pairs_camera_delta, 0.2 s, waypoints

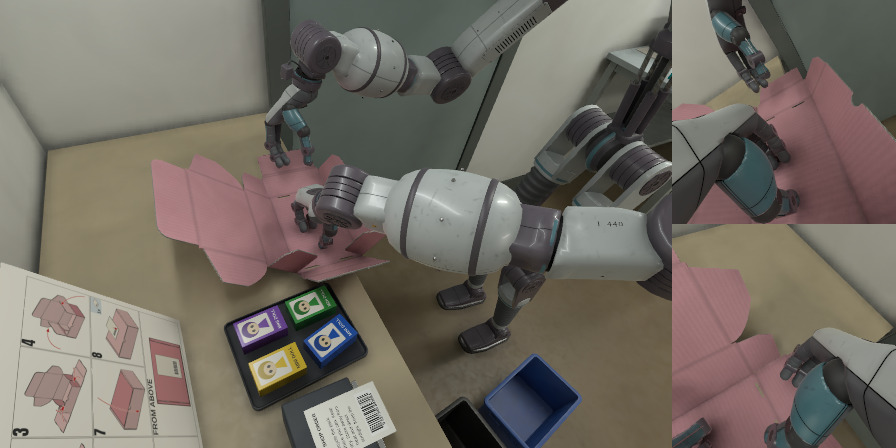R -101 -156 907, 19 92 33, -78 -6 63, 67, tips 21 15 153, 30 101 154, 6 102 154. L -44 19 850, -8 66 75, 52 67 -53, 40, tips 21 -28 153, 30 -88 155, 6 -89 155. Base. Camera 1474, 7 -66 -75

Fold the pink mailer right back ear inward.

R: position x=-8 y=-8 z=+2 rotation rx=-4.1 ry=+13.0 rz=+6.9 grip=+1 thumb thumb_x=+0 thumb_y=-1 thumb_z=+0 index index_x=+0 index_y=+0 index_z=+0 middle middle_x=+0 middle_y=+0 middle_z=+0 | L: position x=+0 y=+7 z=+6 rotation rx=+0.4 ry=-0.1 rz=+0.3 grip=+1 thumb thumb_x=+0 thumb_y=+0 thumb_z=+0 index index_x=+0 index_y=-1 index_z=-1 middle middle_x=+0 middle_y=-1 middle_z=+0 | base forward=+0 left=+0 turn_left=+0.0
